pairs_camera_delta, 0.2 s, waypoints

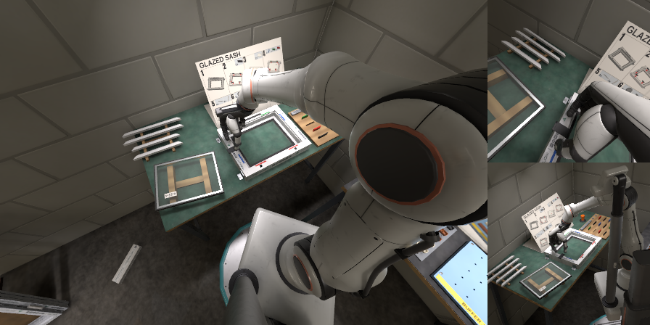R -51 -89 733, 0 74 67, -51 -58 63, 36, tips 22 26 177, 22 106 178, 9 62 104, -14 57 93, -30 56 84. Base. Camera 698, 0 -48 -87

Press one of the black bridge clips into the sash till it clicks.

position x=-2 y=+0 z=+4 rotation rx=+2.0 ry=-18.2 rz=-21.8 grip=+3 thumb thumb_x=-1 thumb_y=-2 thumb_z=+0 index index_x=-1 index_y=+2 index_z=+0 middle middle_x=+0 middle_y=+0 middle_z=+2 ring ring_x=+0 ring_y=+0 ring_z=+1 little little_x=+1 little_y=+0 little_z=+1 | base forward=+0 left=+0 turn_left=+0.0
